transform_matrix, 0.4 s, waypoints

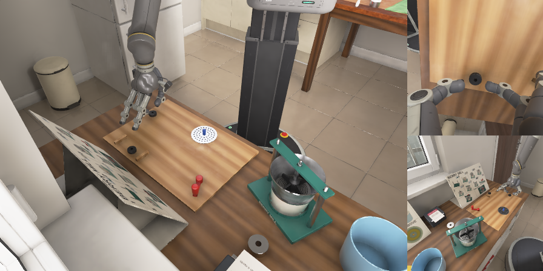R 366 -413 782, 0 0 -100, 94 -35 0, 40, tips 0 -33 158, 30 125 157, 0 31 160, -30 125 157. Base. Camera 1193 -23 1461, -72 -16 -68, -22 98 -1
matrix: 0.348 0.938 0.003 0.366 0.938 -0.348 -0.004 -0.413 -0.002 0.004 -1.000 0.782; gripper: 0.040; thumb: 0.000 -0.033 0.158; index: 0.030 0.125 0.157; middle: 0.000 0.031 0.160; ring: -0.030 0.125 0.157
base: 0.000 0.000 0.000

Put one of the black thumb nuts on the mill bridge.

matrix: 0.358 0.934 0.000 0.366 0.934 -0.358 -0.003 -0.414 -0.003 0.001 -1.000 0.759; index: 0.030 0.124 0.158; middle: 0.000 0.031 0.161; ring: -0.030 0.125 0.156
base: 0.001 0.000 0.000
